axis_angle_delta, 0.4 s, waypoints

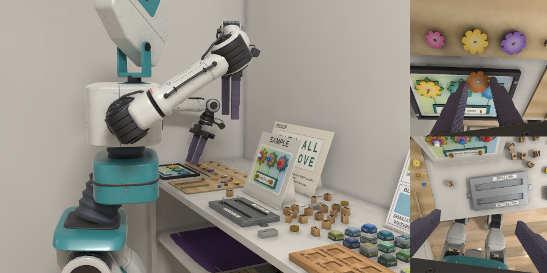R 371 31 304, 0 0 -100, 0 -100 0, 128. L 315 539 46, -37 -15 -92, 46 -89 -4, 38. Base. Camera 59 -1370 448, 16 98 -15, 99 -16 0

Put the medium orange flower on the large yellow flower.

right position: 0.0 0.0 0.0
left position: -2.1 1.9 0.0; rotation: 0.29 -0.28 0.91 16.0; gripper: 3.2
base: -0.1 0.0 0.0
